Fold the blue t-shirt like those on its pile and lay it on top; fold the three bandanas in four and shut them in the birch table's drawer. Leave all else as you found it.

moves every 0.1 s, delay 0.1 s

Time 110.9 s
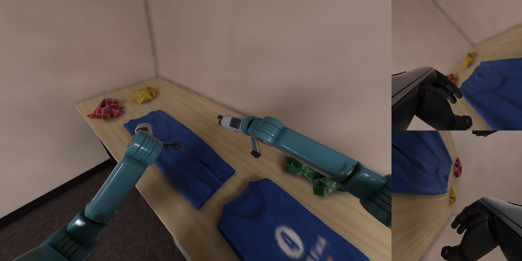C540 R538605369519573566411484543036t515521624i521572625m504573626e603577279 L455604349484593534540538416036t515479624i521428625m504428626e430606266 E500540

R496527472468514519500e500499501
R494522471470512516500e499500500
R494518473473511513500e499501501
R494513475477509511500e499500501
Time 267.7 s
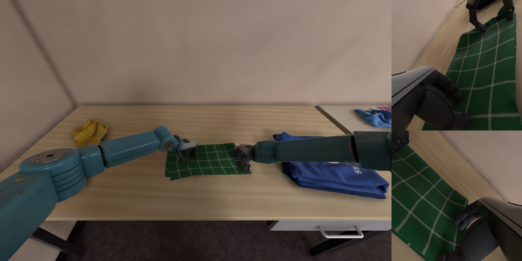C540 R554639352499600502495498600056t514511624i522582626m505582626e602551288 L494639359502600501435502424028t516474624i521431625m504431625e426572293 E500540

R513501500t499500500
R514501501
R514501501 Lt498503501
R513501500t500501500 Lt498504501
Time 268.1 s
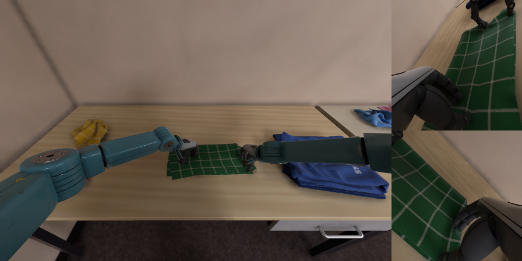C540 R559639352499600503494497600056t514511624i522582626m504582625e605551286 L494639359502600502436502424028t516474624i521431625m504431625e426572293 E500540

R512498500
R510496500 Lt498504501
R508493501e508499494 Lt498505501
R507491500t501500500e508499494
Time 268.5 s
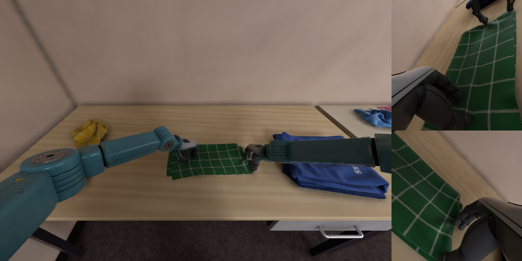C540 R563637352500600503495497600056t514512624i522582626m504582626e608550283 L494639359502600502436502424029t515475625i521431625m504431625e426572293 E500540

R506490500e507497494
R506489500 Lt498504500
R505489499 L499502499
R504489498
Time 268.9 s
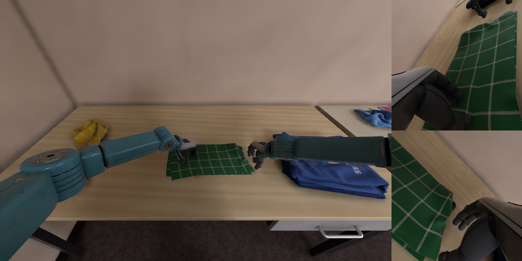C540 R566633352500600503495497600056t515512624i522582626m504582626e611548281 L494639359502600502436502424031t514477625i521431625m504431625e426572293 E500540

R504489498
R503489497 Lt500502500
R503488497
R503488498
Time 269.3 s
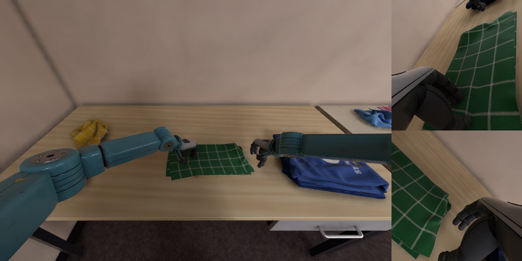C540 R567628351500600503495497600056t515512624i522582626m504582626e614545279 L494639359502600502435502424031t514477624i521431625m504431625e426572293 E500540

R502491498
R502494498 Lt501501501
R501497499
hold
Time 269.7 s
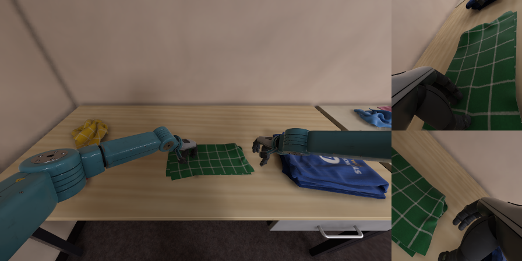C540 R568625350500600503495497600056t515512624i522582626m504582626e615544278 L494639359502600502435502424031t514476625i521431625m504431625e426572293 E500540

hold
Lt501501500
hold
R500498500500498500500t500503500i500498500m500499500 L499499500
R498496498500495500500t500507500i499496500m500497500 L498494500
R496492496499491500500t500504500i500496500m500495500 L497487500e492490503
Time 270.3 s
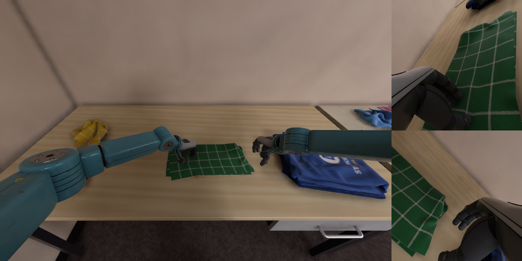C540 R568624350500600503491497600052t515514624i521580626m504581626e615543277 L493638359501600501435502424031t515477625i521431625m504431625e425572293 E500540

R495489495498487500500t500507499i500495499m500497499 L496479500t500499500
R495489494498485500500t500501500i500498500m500498500e506494493 L491478497500501500500t500499500i500499500m500499500
R495490492499485500500t500503500i500497500m500499500e506495493 L484480492500504500500
R496493490500485500500t500507499i500494499m500496499e506496493 L477484487500507500500t500501500i500498500
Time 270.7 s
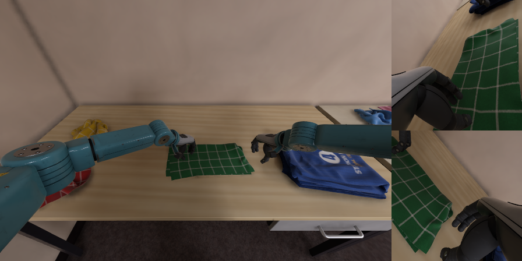C540 R566620347499600500472499596044t515518624i521576625m504578625e617540275 L489630358502600502434502425031t515476625i521430625m504430625e419566293 E500540

R496494489500485500500t500499500i499500500m500498500e507499492 L472487483499509500500m500499500
R496495489500485500500i500502500e506500493 L470488482499510500500t500502500i500498500m500498500
R497495488500485500500e505499494 L470489481499510501500
R497495488499485500500 L470489481499510501500t500502500i500498500m500498500
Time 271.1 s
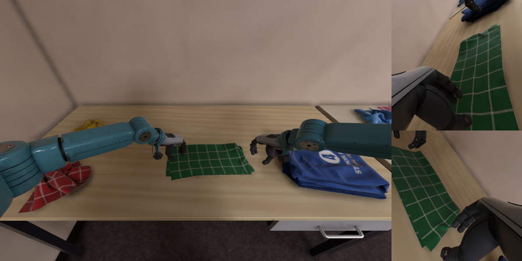C540 R564617342500600501451499587043t515518624i521576625m504576625e620539271 L477624350501600501424502435035t515478625i521428625m504428625e405562288 E500540

R496495488499485500500 L469489481499510500500i500499500
R496495488500485500500 L469489481499510500500t500502500i500498500m500498500
R497495488500485500500 L469489481499510500500i500499500
R497495489500485500500 L470489481499510501500t500502500i500498500m500498500
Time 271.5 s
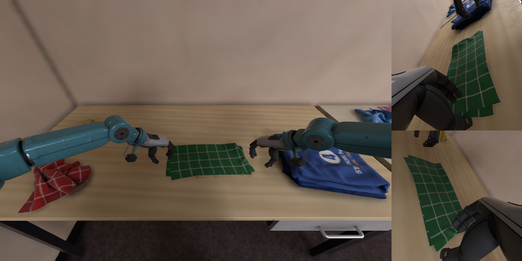C540 R563615337500600500434500575043t515518624i521576625m504576625e622539269 L464619342501600501416501446038t515479625i521426625m504426625e393560280 E500540

R497496489500485500500 L470489481499510501500
R497496489500485500500 L470488482499510500500t500502500i500498500m500498500
R497495488500485500500 L469489481499510500500t500502500
R497496489499487500500 L473490483499509500500
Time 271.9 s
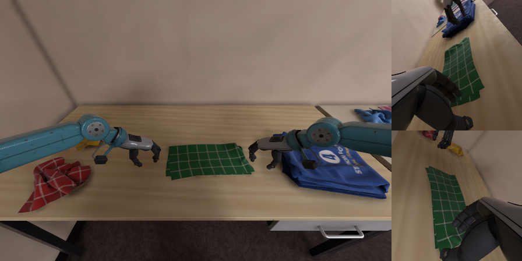C540 R561613332500600500418499557043t515518624i521576625m504576625e624540267 L450614333500600500408501461042t515482625i521424625m504424625e384557272 E500540

R498497492499490500500 L479492487499507501500
R499498496500493500500 L487495493499505501500e494494493
L494498497e497495497
hold
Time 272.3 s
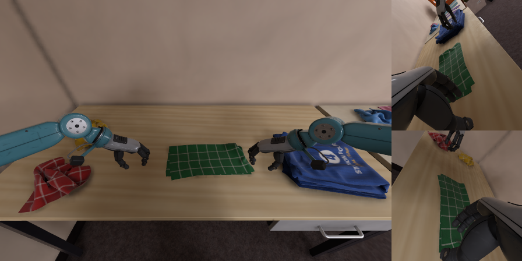C540 R561612330500600500413500550043t515518624i521576625m504576625e624541266 L445612330500600500406500466043t515482625i521424625m504424625e380556268 E500540

hold
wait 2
B501499500
B506494500
R500500500 B515485500
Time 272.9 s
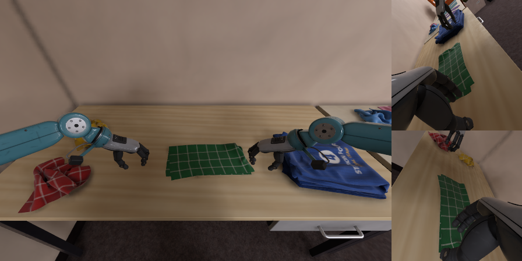C540 R561612330500600500413500550043t515518624i521576625m504576625e625541267 L445612331500600500406500466043t515482625i521424625m504424625e381556268 E500540

L502501501500500500500 B525475500
L502501502 B533466500
B539461500
B541459500
